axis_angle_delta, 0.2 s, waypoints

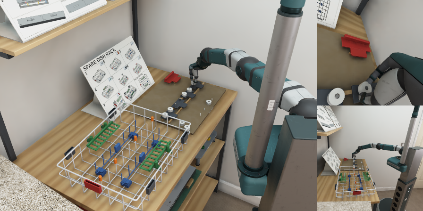R 781 324 58, -4 1 -100, 93 36 -3, 11, tips 15 28 124, 15 63 125, 6 45 62. Base. Camera -762 406 998, 81 6 -58, 7 -100 0

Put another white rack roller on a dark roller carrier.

position: 0.0 0.0 -1.2; rotation: 0.52 -0.75 0.41 0.3; gripper: 0.0; thumb: 0.4 1.4 -0.4; index: 0.2 -1.2 -0.4; middle: 0.0 0.0 0.0
base: 0.0 0.0 0.0
